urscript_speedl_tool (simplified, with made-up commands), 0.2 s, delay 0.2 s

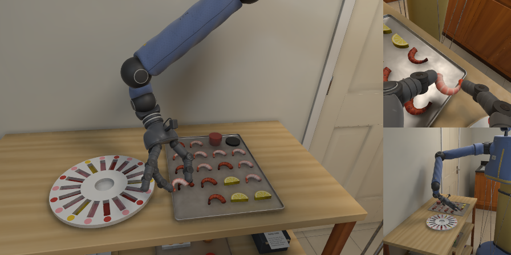R -16 491 565, 46 62 -63, -71 -17 -69, 85, tips 0 -28 177, 15 125 156, -15 35 179. Base. Camera 567, 2 49 87, 100 -3 0

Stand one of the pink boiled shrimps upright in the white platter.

speedl(in_tool([-0.063, -0.004, -0.080, 1.11, -0.38, -1.18]), a=5)
rq_move(137)
set_thumb([0.000, 0.000, 0.000])
set_index([0.000, 0.000, 0.000])
set_middle([0.000, 0.000, 0.000])
set_base([0.000, 0.000, 0.00])
